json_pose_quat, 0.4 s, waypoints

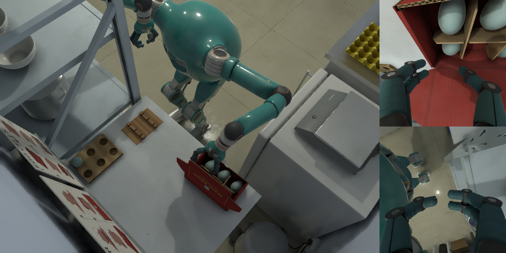R 283 -62 199, 8 0 -100, 97 -25 8, 18, tips 0 -18 130, 12 16 130, -12 17 130. L 470 528 98, 58 -8 -81, 5 100 -6, 61, tips 0 40 146, 12 -40 146, -12 -36 147. Base. Camera 843 804 1376, -33 -31 -89, -74 67 4
{"right": {"position": [0.283, -0.062, 0.199], "rotation": [0.027, 0.789, 0.614, 0.031], "gripper": 0.018, "thumb": [0.000, -0.018, 0.130], "index": [0.012, 0.016, 0.130], "middle": [-0.012, 0.017, 0.130]}, "left": {"position": [0.470, 0.528, 0.098], "rotation": [0.307, 0.013, 0.951, -0.037], "gripper": 0.061, "thumb": [0.000, 0.040, 0.146], "index": [0.012, -0.040, 0.146], "middle": [-0.012, -0.036, 0.147]}, "base": [0.000, 0.000, 0.000]}

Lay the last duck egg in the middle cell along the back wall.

{"right": {"gripper": 0.017, "index": [0.012, 0.017, 0.130]}, "left": {"position": [0.445, 0.439, 0.125], "rotation": [0.324, 0.266, 0.908, 0.006], "gripper": 0.056, "thumb": [0.000, 0.038, 0.145], "index": [0.012, -0.036, 0.146], "middle": [-0.012, -0.037, 0.147]}}
